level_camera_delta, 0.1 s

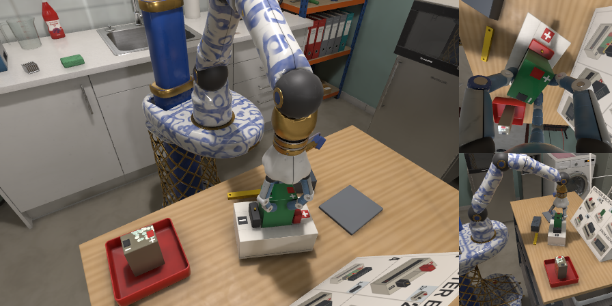R 107 462 379, 0 100 0, 11 0 -99, 44, tips 0 -40 147, 19 17 144, -18 17 143. Camera 623, 0 66 75, 100 0 0

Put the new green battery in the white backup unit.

R500508500500500500485t500526492i493484494m506483495
